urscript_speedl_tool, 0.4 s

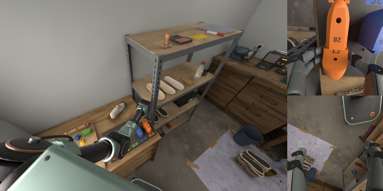R 308 743 -58, 10 100 -3, -87 10 48, 126, tips 0 -75 146, 12 74 147, -12 74 147. L 8 785 452, -1 100 3, -85 1 -53, 49, tips 0 34 145, 12 -30 146, -12 -34 147. Base. Camera 1680, 0 72 70, 100 0 0

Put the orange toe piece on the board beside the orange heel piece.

speedl(in_tool([0.000, 0.000, 0.000, 0.00, 0.00, 0.00]), a=5) # right
rq_move(0) # right
set_thumb([0.000, 0.000, 0.000]) # right
set_index([0.000, 0.000, 0.000]) # right
set_middle([0.000, 0.000, 0.000]) # right
speedl(in_tool([0.001, 0.001, 0.026, 0.00, 0.00, 0.00]), a=5) # left
rq_move(187) # left
set_thumb([0.000, 0.000, 0.000]) # left
set_index([0.000, 0.000, 0.000]) # left
set_middle([0.000, 0.000, 0.000]) # left
set_base([0.000, 0.000, 0.000])
